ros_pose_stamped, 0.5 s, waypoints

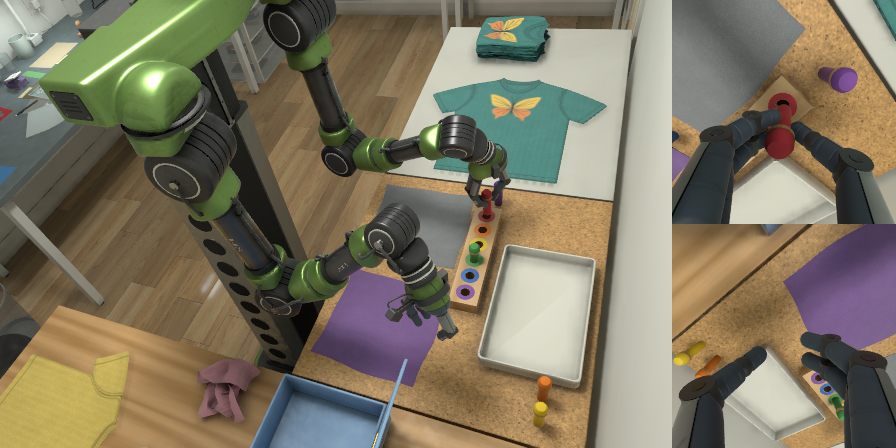R 459 -219 183, -1 0 -100, -87 50 1, 34, tips 0 -26 145, 12 25 147, -12 25 147. L 477 200 101, 0 0 -100, 77 64 0, 10, tips 0 14 145, 12 -12 147, -12 -14 147. Camera 664 -714 1096, -39 56 -73, 91 37 -20
right_pose: {position: {x: 0.4592, y: -0.2186, z: 0.1830}, orientation: {x: 0.501, y: -0.866, z: -0.003, w: 0.001}}
right_gripper: {position: 0.0338}
right_thumb: {thumb_x: 0.0000, thumb_y: -0.0262, thumb_z: 0.1453}
right_index: {index_x: 0.0115, index_y: 0.0247, index_z: 0.1467}
right_middle: {middle_x: -0.0115, middle_y: 0.0247, middle_z: 0.1467}
left_pose: {position: {x: 0.4771, y: 0.1999, z: 0.1007}, orientation: {x: 0.423, y: 0.906, z: -0.002, w: 0.001}}
left_gripper: {position: 0.0097}
left_thumb: {thumb_x: 0.0000, thumb_y: 0.0138, thumb_z: 0.1449}
left_index: {index_x: 0.0115, index_y: -0.0118, index_z: 0.1468}
left_middle: {middle_x: -0.0115, middle_y: -0.0142, middle_z: 0.1469}

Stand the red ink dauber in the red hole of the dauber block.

right_pose: {position: {x: 0.4589, y: -0.2186, z: 0.1831}, orientation: {x: 0.501, y: -0.866, z: -0.003, w: 0.001}}
right_gripper: {position: 0.0336}
right_thumb: {thumb_x: 0.0000, thumb_y: -0.0257, thumb_z: 0.1453}
right_index: {index_x: 0.0115, index_y: 0.0251, index_z: 0.1468}
right_middle: {middle_x: -0.0115, middle_y: 0.0251, middle_z: 0.1468}
left_pose: {position: {x: 0.4757, y: 0.1989, z: 0.0877}, orientation: {x: 0.423, y: 0.906, z: -0.002, w: 0.000}}
left_gripper: {position: 0.0000}
left_thumb: {thumb_x: 0.0000, thumb_y: 0.0048, thumb_z: 0.1419}
left_index: {index_x: 0.0115, index_y: -0.0033, index_z: 0.1436}
left_middle: {middle_x: -0.0115, middle_y: -0.0051, middle_z: 0.1438}
